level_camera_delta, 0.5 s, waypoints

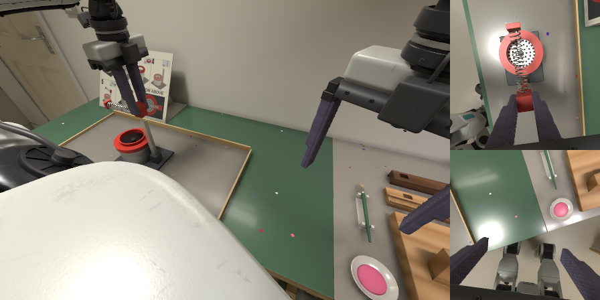R 182 216 160, 0 100 0, 64 0 -77, 128. L -238 257 457, 0 100 0, 39 0 92, 25. Base. Camera 493, 0 67 74, 100 0 0

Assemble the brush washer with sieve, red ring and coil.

R500500500 L500516500500501501475 B500500500
